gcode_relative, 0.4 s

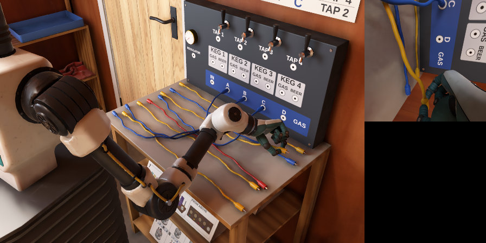R 521 -494 65, -2 -78 -62, 100 -3 0, 2, tips 18 33 107, 18 57 109, 6 44 64, -10 41 57, -21 40 52. Base. Camera -286 -721 754, 65 49 -58, 58 -81 -4

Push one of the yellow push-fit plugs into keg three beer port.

G91 G1 X27.6 Y12.9 Z36.3 A0.7 B0.0 C20.0 S0.0
M100 (thumb) 0.3 1.7 -2.3
M100 (index) 0.5 -1.3 -1.5
M100 (ring) -0.7 1.7 -1.9
M100 (little) -0.4 0.9 -0.8
